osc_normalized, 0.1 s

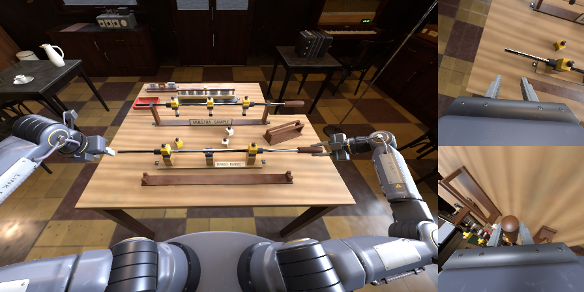R 509 -450 94, 38 64 -67, -87 -1 -50, 33. L 396 418 216, 41 8 -91, 20 -98 0, 42. Base. Head 0 50. Camera 49 -2 675, 64 0 -77, 0 -100 0

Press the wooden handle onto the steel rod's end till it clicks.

[0.001, -0.012, 0.001, 0.000, 0.000, 0.000, 0.57, 0.000, 0.000, 0.000, 0.000, 0.000, 0.000, 0.23, 0.000, 0.000, 0.000, 0.000, 0.000]
